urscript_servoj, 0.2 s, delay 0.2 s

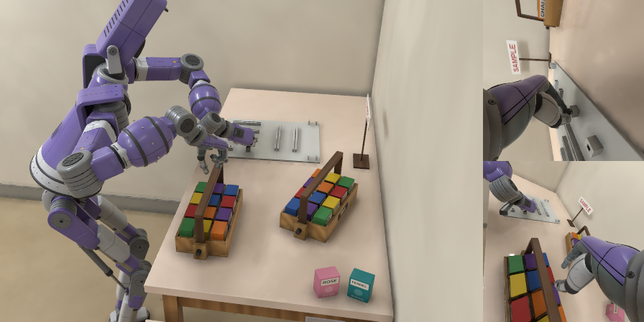R joints 119 110 -74 131 102 -67 0, 341 -360 222, 0 0 -100, 92 39 0, 16, tips 14 25 124, 15 69 125, 6 43 74, -10 40 66. L joints 109 17 -111 104 23 -91 53, 552 53 42, 37 64 -67, -87 50 0, 3, tips 15 -35 125, 15 -61 126, 6 -44 69, -10 -40 61. Torso joints 432. Base. Camera 127 -1662 1064, 19 83 -53, 97 -23 0
servoj([2.0732, 1.9216, -1.2964, 2.2925, 1.7786, -1.1740, -0.0080]) # right
rq_move(212) # right
set_thumb([0.014, 0.025, 0.124]) # right
set_index([0.015, 0.069, 0.125]) # right
set_middle([0.006, 0.043, 0.074]) # right
set_ring([-0.010, 0.040, 0.066]) # right
servoj([1.9031, 0.2939, -1.9322, 1.8113, 0.4031, -1.5913, 0.9303]) # left
rq_move(248) # left
set_thumb([0.015, -0.035, 0.125]) # left
set_index([0.015, -0.061, 0.126]) # left
set_middle([0.006, -0.044, 0.069]) # left
set_ring([-0.010, -0.040, 0.061]) # left
set_torso([0.432])
set_base([0.000, 0.000, 0.0000])

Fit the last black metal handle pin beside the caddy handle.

set_thumb([0.015, 0.025, 0.124]) # right
set_index([0.015, 0.068, 0.125]) # right
set_ring([-0.010, 0.040, 0.065]) # right
servoj([1.9352, 0.3074, -1.9002, 1.8450, 0.4362, -1.6146, 0.9036]) # left
rq_move(255) # left
set_thumb([0.016, -0.043, 0.123]) # left
set_index([0.017, -0.053, 0.123]) # left
set_middle([0.006, -0.044, 0.065]) # left
set_ring([-0.010, -0.041, 0.059]) # left
set_base([0.000, 0.000, -0.0001])
